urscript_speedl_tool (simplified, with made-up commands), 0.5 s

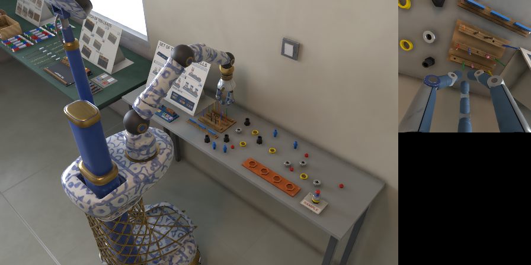R 91 1199 1613, -1 100 0, -58 0 82, 13, tips 0 -15 147, 12 7 147, -13 8 147. Base. Camera 2099, -3 66 75, 100 4 0

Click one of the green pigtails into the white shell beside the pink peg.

speedl(in_tool([-0.001, -0.003, 0.013, 0.00, 0.00, 0.00]), a=5)
rq_move(232)
set_thumb([0.000, 0.000, 0.000])
set_index([0.000, 0.000, 0.000])
set_middle([0.000, 0.000, 0.000])
set_base([0.000, 0.000, 0.000])
